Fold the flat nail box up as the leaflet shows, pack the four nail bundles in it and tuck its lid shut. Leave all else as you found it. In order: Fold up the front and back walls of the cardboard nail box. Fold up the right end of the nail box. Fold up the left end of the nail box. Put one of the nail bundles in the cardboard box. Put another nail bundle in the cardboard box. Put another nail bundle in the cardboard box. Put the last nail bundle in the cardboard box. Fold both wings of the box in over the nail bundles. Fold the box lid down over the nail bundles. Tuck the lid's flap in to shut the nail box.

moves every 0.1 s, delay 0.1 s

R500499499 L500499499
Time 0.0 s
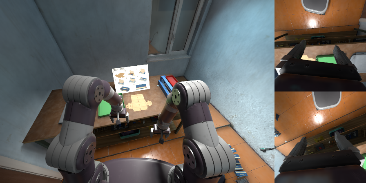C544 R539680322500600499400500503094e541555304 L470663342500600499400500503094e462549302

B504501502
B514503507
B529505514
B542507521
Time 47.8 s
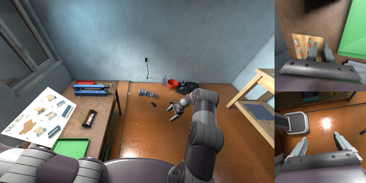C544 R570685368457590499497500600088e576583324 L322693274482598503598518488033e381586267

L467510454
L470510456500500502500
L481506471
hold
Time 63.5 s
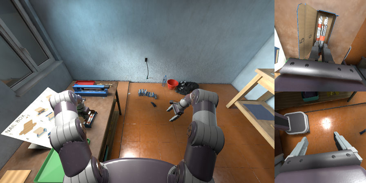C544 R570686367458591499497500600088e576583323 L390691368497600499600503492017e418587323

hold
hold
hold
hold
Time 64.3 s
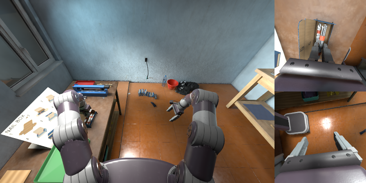C544 R570686367457590499497500600088e576583323 L390691372496600500600504492017e418589325

hold
L501511498
L502523497
L501528497
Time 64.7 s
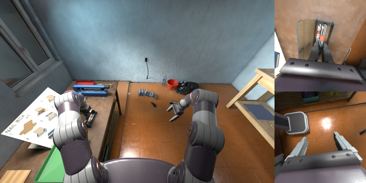C544 R570686367457590499497500600088e576583323 L390694372497600500600503492017e418590325

L500524499
L498520499501500502500
L498516499501500503500
L499509499500500503500
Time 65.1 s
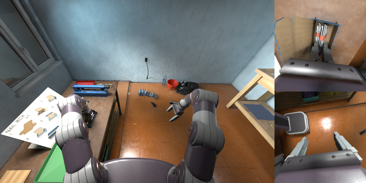C544 R570686367458591499497500600088e576583323 L390706371495600500600505492017e417600327

L500504499500500502510
L500502499500500501505
hold
L500499499
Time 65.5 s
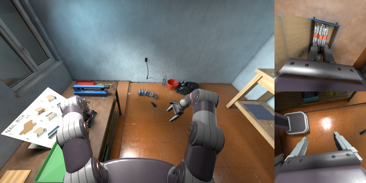C544 R570686367457590499497500600088e576583323 L389707372493600500599507492022e417601327

L501496499500500499500
L502484499500500498500
L503471498500500497500
L502462492500502498500
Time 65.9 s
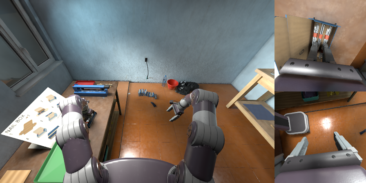C544 R570686367457591498497500600088e576583323 L390703371495600500600505492022e417599327

L500463483499504499500
L498474467498508500500
L496489452498511501500
L494497445498512502500
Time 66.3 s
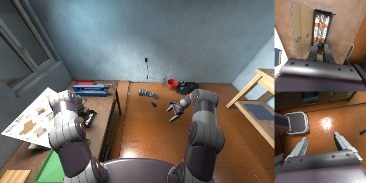C544 R570686367457590498497500600088e576583323 L389691362495600500599505484022e417585322

L492498444497512502500
L488499450497513502500
L482500455497514502500
L475501456497514502500
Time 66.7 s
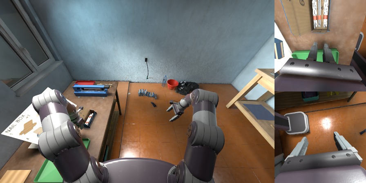C544 R570686367457590499497500600088e576584323 L385691341492600498594507466022e414576313

L470501455497513502500
L468501452497513502500
L468500453497514503500
L469500453497514503500
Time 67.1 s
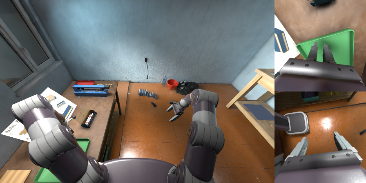C544 R570686367457590499497500600088e576584323 L373691323489599497585507448022e407573303

L469501453496514503500
L468501453496514502500
L468501453497513502500
L468500452497513503500
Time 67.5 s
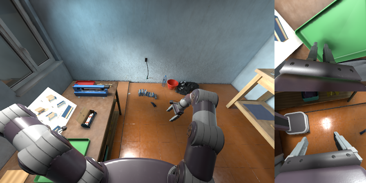C544 R570686368457590499497500600088e576584323 L359692302486599495571507430022e397574289

L468500452497514503500
L468500453497514503500
L467501452497514503500
L467500452497514503500
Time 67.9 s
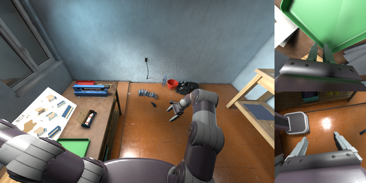C544 R570686368457590499497500600088e576584324 L348692285482598495558507419022e392575280

L468500453497513503500
L468500453497513503500
L468500453497514502500
L469500455497515502500
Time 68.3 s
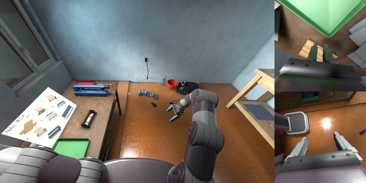C544 R570686368457590499497500600088e576584324 L335693266478597496541506409022e386578267

L471500458497515503511
L469502459497513503500
L466504458498511503500
L462507459498511502500
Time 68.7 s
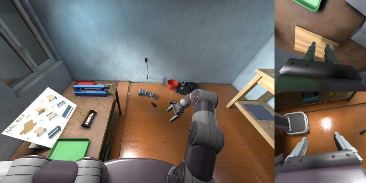C544 R570686368457590499497500600088e576584324 L322694249475597498522503403033e382584256

L461508460497513503500
L460508460497514503500
L463507463498513503500
L477504476498508502500
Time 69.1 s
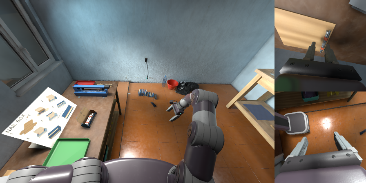C544 R570686368458591499497500600088e576584324 L304698231472596500501501400033e377605243

L491501491
hold
L501499500500500501500
hold
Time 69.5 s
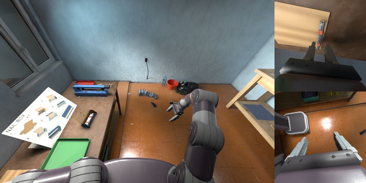C544 R570686368457591499497500600088e576584324 L302698229471596500499500400033e377608242

hold
L503509501500498497500
L506519503500496495500
L506522503500497496500
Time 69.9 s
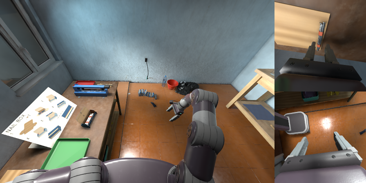C544 R570686368458591499497500600088e576584324 L302701230474597500501500400033e377610243

L503517500
L502512499
L502508499
L501503500
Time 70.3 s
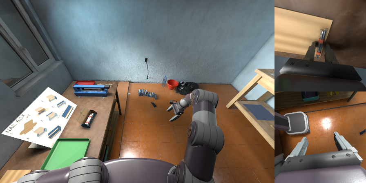C544 R570686368458591499497500600088e576584324 L304709230476597499502500400033e377619243

L501501500
hold
L501499499500500500479
hold
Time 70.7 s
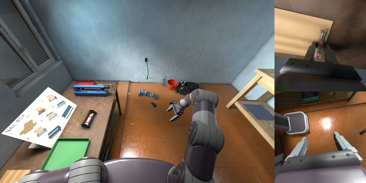C544 R570686368458591499497500600088e576584324 L304709230476597499502500400033e377619243

hold
hold
hold
L500498500500500500492
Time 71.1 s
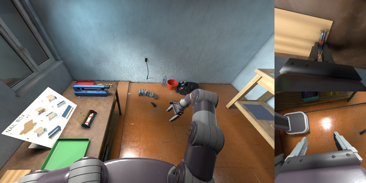C544 R570686368458591499497500600088e576584324 L304709230476597499502500400018e377619243

L501496500
L504483500
L508470501500501500504
L513467508500505500500
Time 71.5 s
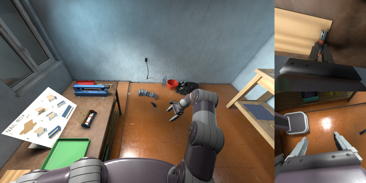C544 R570686368458591499497500600088e577584324 L305703230476597499502499400018e377611243

L520476517500509500500
L525483526500514500500
L529487533500517500500
L532489537500519499500
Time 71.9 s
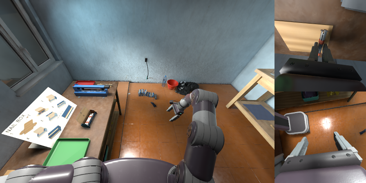C544 R570686368458591499497500600088e576584324 L314696240475597503484499401018e379593247

L534489539500519499500
L534489540500517500500
L535491541501516500500
L533493540501517499500
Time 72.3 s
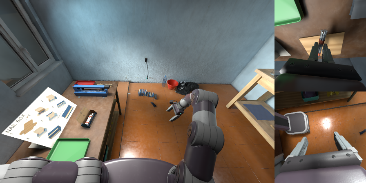C544 R570686368458591499497500600088e576584324 L327692256477597509460499408018e384581255

L529495537500518499500
L527497534500519500500
L526498534500519500500
L528498538500518500500
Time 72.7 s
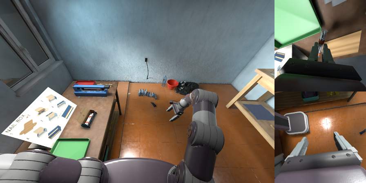C544 R570686368458591499497500600088e576584324 L337691269479597513441498420018e387577260

L531498542500518500500
L533498544501518500500
L533498544501518499500
L533498545500518499500
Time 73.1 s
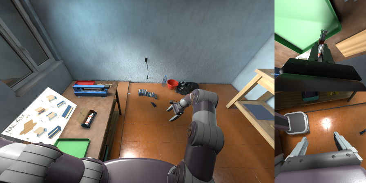C544 R570686368458591499497500600088e576584324 L351690289484597518420498440018e393573272

L533498544500518500500
L533498544501519500500
L534498545501519500500
L533498545501518500500
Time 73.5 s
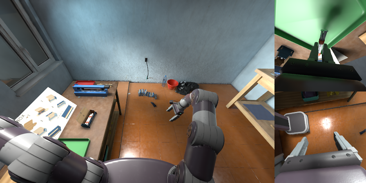C544 R570686368458591499497500600088e576584324 L363690305488597521409498460018e398572280

L533498544501518500500
L533498544500518499500
L531498544500518500500
L528498543501516500500
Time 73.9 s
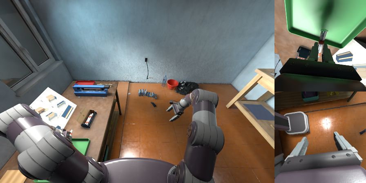C544 R570686368458591499497500600088e576584323 L378690326495597523401498487018e406572294

L523498540501514500500
L516497544501511499500
L512498551501507499500
L509499555501506500500
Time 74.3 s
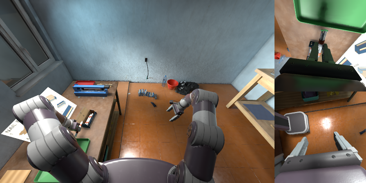C544 R570686368458591499497500600088e576584323 L385690344499597524400498503018e410574305

L508499556501506500500
L507498555501506500500
L507498550501505500500
L504498533
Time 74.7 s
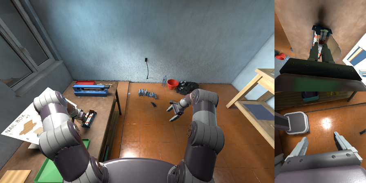C544 R570686367458591499497500600088e576583323 L388690366501597523401498511018e414580316

L502498513501501500500
hold
hold
hold
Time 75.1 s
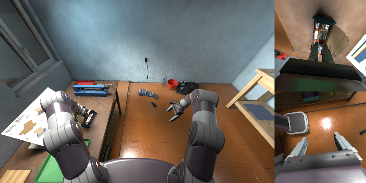C544 R570686367457591499497500600088e576583323 L388690370501597524401498512018e414582317

L500499499
L500506500
L500519501
L501528501
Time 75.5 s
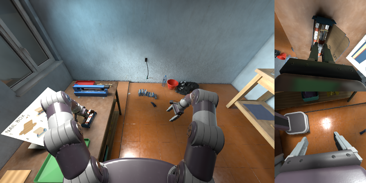C544 R570686367457590499497500600088e576584323 L388692370501597524401498512018e414582318

L501529500
L501524499
L503519498500500497500
L503512499
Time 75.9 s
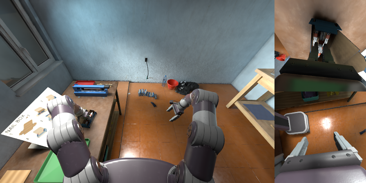C544 R570686367457591499497500600088e576583323 L389705370503597523401500512018e412594321

L501506499500500498500
L501503499500500499510
L500501499500500500505
L500500499
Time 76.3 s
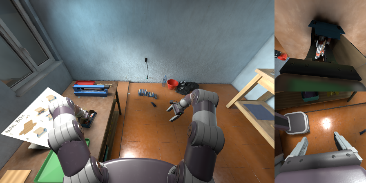C544 R570686367457590499497500600088e576584323 L389707370505597523401502512027e411596321

hold
L500492499501500501500
L500478499501500503500
L502463499
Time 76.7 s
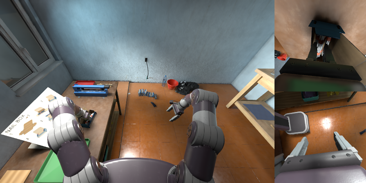C544 R570686367458591498497500600088e576584323 L389705370503597524401500512023e412595321

L508453499500500502500
L513458500499497500500
L518473501496491498500
L523485502494486495500
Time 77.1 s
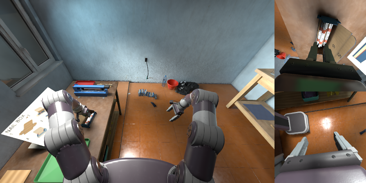C544 R570686367457590499497500600088e576583323 L392688371501597524400498509023e416581318

L529489503494483494500
L533488503495482495500
L535487503494482495500
L534488503494483495500
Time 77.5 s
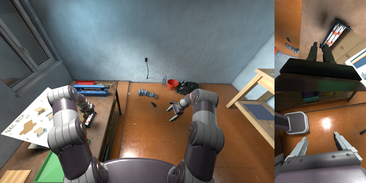C544 R570686367458591499497500600088e576583323 L406683372503599515402506481023e425575320

L534489502494482494500
L534489502494482494500
L534489501494482494500
R493499498500501500460 L533491500495483495500
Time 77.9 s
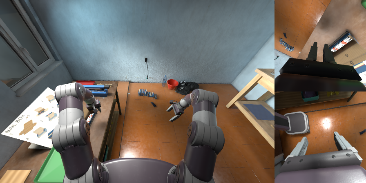C544 R570686367457591499497500600088e576583323 L419679373507599508409509459023e431573322

R482498496500502500460 L533492499495482495500
R472497494500502500460 L532493499494482494500
R469497494500502500500 L532493498494482494500
R469497494500503500500 L531494497494483494477
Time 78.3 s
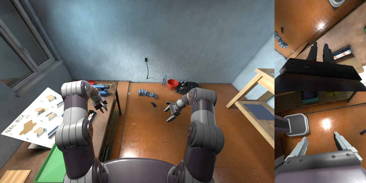C544 R560685366458591500500500600088e570580323 L434676373513599502426511434023e438571323

R470497494500503500500 L531496496495483494500
R470498494500503501460 L532497495495482494500
R469498494500503501460 L532497493494482495500
R469497493500503500469 L531498492494483495500
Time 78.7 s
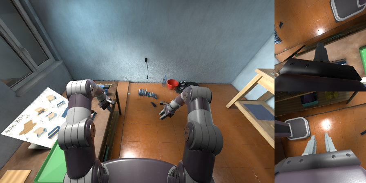C544 R547685364458591501505501600005e563576322 L447675372520598498446509416000e444570323

R470496494501502500500 L530499492494483494500
R470497494501502501500 L530499492494482494500
R470498494500503501500 L531499492494482495500
R470498494500503500500 L531499493495482495500
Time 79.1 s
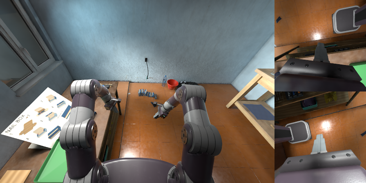C544 R535684362458591504508500600000e555573321 L460675369528596496470504405000e448569323

R470498494500503500500 L530499493495483494500
R477497495 L523499494496487495500
R488498497 L511499496498493498500
L503499498499498499500
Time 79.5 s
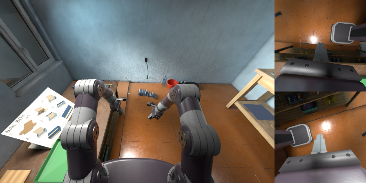C544 R525684360458591505511500599000e549572320 L469674367534594496489500401000e452568323

hold
R501499499
hold
hold
R501499498 L500499498
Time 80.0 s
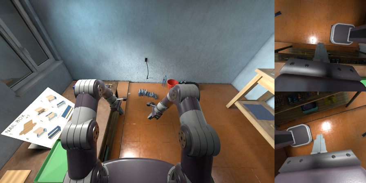C544 R525684360458591505511500599000e549572320 L469674367534594496489500401000e451568323

hold
L500499498
hold
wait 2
B501498503
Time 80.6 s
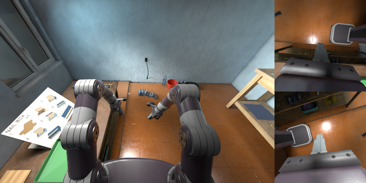C544 R526684360458591505511500599000e550572320 L469674367534594496489500401000e451568323

B504495509
B508492517
B511489524
B514486531
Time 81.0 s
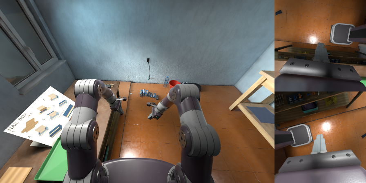C544 R526683360458591505511500599000e550572321 L469674367534594496488500401000e452568324

B517483538
B521479545
B523477551
B526474556
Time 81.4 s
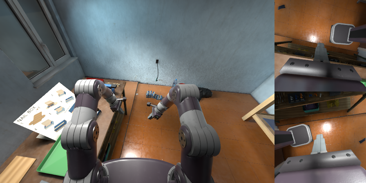C544 R526683360458591505511500599000e550572320 L469674367534594496489500401000e452568323

B528472561
B531470567
B534468572
B536466576
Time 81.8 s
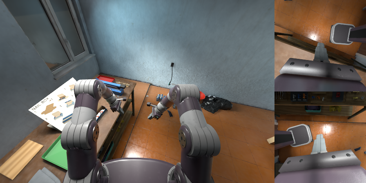C544 R526684360458591505511500599000e550572318 L469674367534594496489500401000e451568323

B537465579
B539464582
B540463585
B540462586
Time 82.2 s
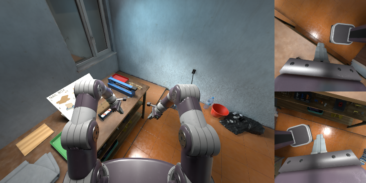C544 R526684360458591505511500599000e549572320 L469674367534594496489500401000e451568323

B541461588
B542461588
B542461589
B542462587
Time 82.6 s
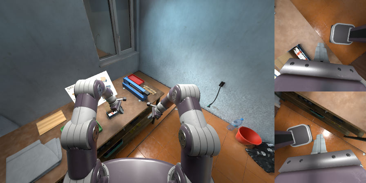C544 R525683360458591505511500599000e549572317 L469674367534594496489500401000e451568323

B541462586
B541462586
B539463583
B537465580
